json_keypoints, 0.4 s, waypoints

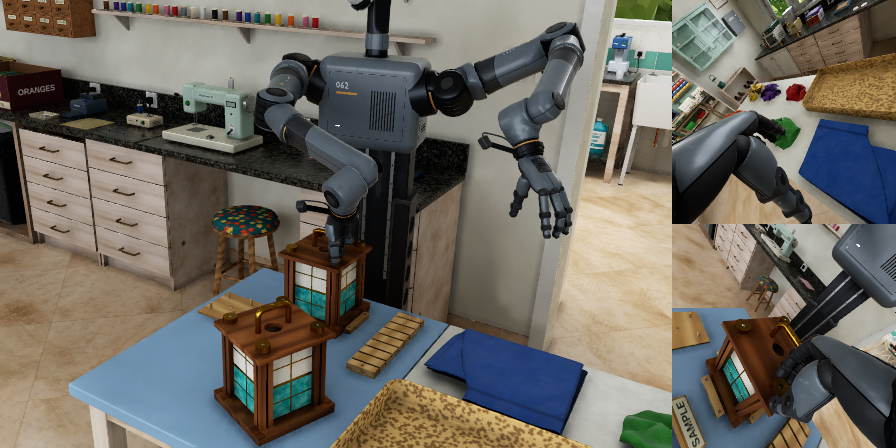R 499 54 204, 1 1 -100, -96 -29 -1, 25, tips 17 24 124, 25 66 125, 6 66 124, -13 40 67. L 452 475 339, -1 0 -100, -71 -70 1, 96, tips 17 13 122, 29 -106 123, 6 -107 125, -18 -107 121. Base. Camera 1789 485 824, -88 -29 -37, -33 94 3
{"right": {"points": [498.4, 53.1, 323.6, 520.8, 60.9, 203.8, 477.7, 47.9, 203.4], "thumb": [17.0, 24.4, 123.6], "index": [25.2, 65.8, 124.8], "middle": [5.6, 66.2, 124.1], "ring": [-13.1, 40.3, 67.3]}, "left": {"points": [453.6, 475.8, 458.7, 410.9, 434.8, 339.2, 493.6, 516.1, 338.1], "thumb": [16.9, 12.7, 121.9], "index": [29.1, -106.0, 123.5], "middle": [5.6, -106.9, 124.6], "ring": [-18.0, -107.0, 121.0]}, "base": [0.0, 0.0, 0.000]}

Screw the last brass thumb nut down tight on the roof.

{"right": {"points": [498.3, 54.8, 322.8, 509.7, 48.1, 203.0, 490.6, 59.0, 202.6], "thumb": [21.1, 62.4, 108.6], "index": [24.2, 48.7, 118.2], "middle": [5.6, 51.2, 117.3], "ring": [-13.1, 40.4, 62.6]}, "left": {"points": [452.3, 476.7, 459.4, 410.9, 434.6, 339.9, 493.6, 516.0, 338.9], "thumb": [16.8, 12.6, 122.0]}, "base": [0.2, 0.0, 0.000]}
